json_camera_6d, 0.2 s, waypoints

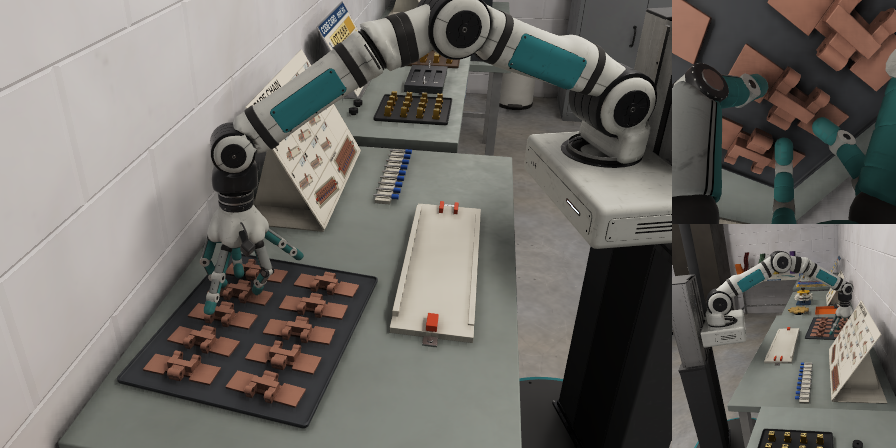R -168 102 1187, 0 89 45, -80 -27 54, 54, tips 0 -35 147, 113 -37 129, 21 28 146, -21 28 146, -113 -37 129. Base. Camera 703, -2 -87 -50
{"arm": {"position": [-0.168, 0.102, 1.187], "rotation": [-0.604, 0.357, -0.713, -0.797, -0.269, 0.541], "gripper": 0.054, "thumb": [0.000, -0.035, 0.147], "index": [0.113, -0.037, 0.129], "middle": [0.021, 0.028, 0.146], "ring": [-0.021, 0.028, 0.146], "little": [-0.113, -0.037, 0.129]}, "base": [0.000, 0.000, 0.000]}

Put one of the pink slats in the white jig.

{"arm": {"position": [-0.168, 0.104, 1.188], "rotation": [-0.604, 0.356, -0.713, -0.797, -0.270, 0.541], "gripper": 0.054, "thumb": [0.000, -0.035, 0.147], "index": [0.113, -0.037, 0.129], "middle": [0.021, 0.028, 0.146], "ring": [-0.021, 0.028, 0.146], "little": [-0.113, -0.037, 0.129]}, "base": [0.000, 0.000, 0.000]}
